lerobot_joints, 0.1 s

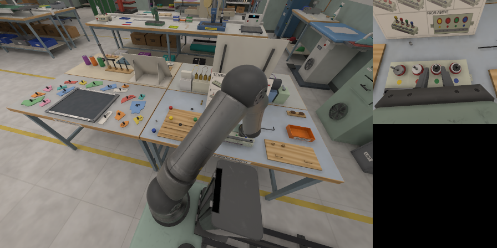R joints 125 37 -5 115 101 29 -136, -247 -498 89, 3 -65 -76, -100 -5 1, 30. Torso joints 509. Base. Camera -49 76 736, 16 -62 -77, -97 -25 0
{"j1.pos": 125.3, "j2.pos": 37.2, "j3.pos": -5.4, "j4.pos": 115.4, "j5.pos": 101.0, "j6.pos": 29.3, "j7.pos": -135.5, "grip.pos": 27, "t1.pos": 508.8, "forward.pos": 0.0, "left.pos": 0.0, "turn_left.pos": 0.0}

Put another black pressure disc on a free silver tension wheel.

{"j1.pos": 123.0, "j2.pos": 32.8, "j3.pos": -4.7, "j4.pos": 120.4, "j5.pos": 102.1, "j6.pos": 26.8, "j7.pos": -134.9, "grip.pos": 27, "t1.pos": 508.8, "forward.pos": 0.0, "left.pos": 0.0, "turn_left.pos": 0.0}
